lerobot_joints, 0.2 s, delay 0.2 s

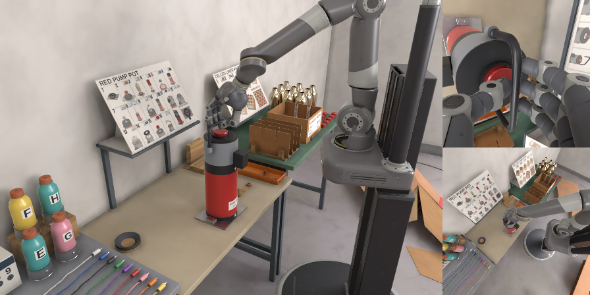R joints 17 -2 31 125 -41 41 48, 556 40 431, 47 -20 -86, 80 -32 51, 6, tips 0 -17 175, 30 13 178, 0 13 177, -30 12 178. Torso joints 781. Base. Camera 287 1308 930, 18 -89 -42, -98 -20 -1
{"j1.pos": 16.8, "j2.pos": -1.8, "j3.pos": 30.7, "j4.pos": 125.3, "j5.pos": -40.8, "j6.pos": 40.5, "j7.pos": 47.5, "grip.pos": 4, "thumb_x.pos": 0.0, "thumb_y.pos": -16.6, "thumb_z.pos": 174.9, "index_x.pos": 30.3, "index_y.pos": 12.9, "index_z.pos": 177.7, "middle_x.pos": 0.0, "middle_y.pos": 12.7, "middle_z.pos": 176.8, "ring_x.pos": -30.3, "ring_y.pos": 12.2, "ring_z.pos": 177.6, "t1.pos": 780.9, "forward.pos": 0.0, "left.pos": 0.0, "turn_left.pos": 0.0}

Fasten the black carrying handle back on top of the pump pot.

{"j1.pos": 16.8, "j2.pos": -1.8, "j3.pos": 30.7, "j4.pos": 125.3, "j5.pos": -40.9, "j6.pos": 40.5, "j7.pos": 47.5, "grip.pos": 13, "thumb_x.pos": 0.0, "thumb_y.pos": -23.8, "thumb_z.pos": 175.4, "index_x.pos": 30.3, "index_y.pos": 22.7, "index_z.pos": 178.2, "middle_x.pos": 0.0, "middle_y.pos": 20.5, "middle_z.pos": 177.3, "ring_x.pos": -30.3, "ring_y.pos": 22.0, "ring_z.pos": 178.1, "t1.pos": 781.0, "forward.pos": 0.0, "left.pos": 0.0, "turn_left.pos": 0.0}
